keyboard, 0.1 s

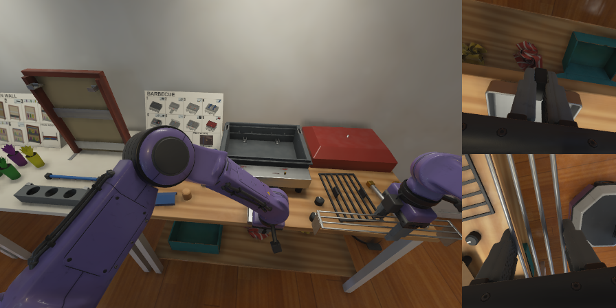R 423 493 272, 0 100 0, -8 0 -100, 55. L 116 647 345, 1 98 21, -100 -1 9, 13. Base. Camera 1440, 0 65 76, 100 0 0

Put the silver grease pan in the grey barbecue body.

R> x10 L> d2 w19 x13
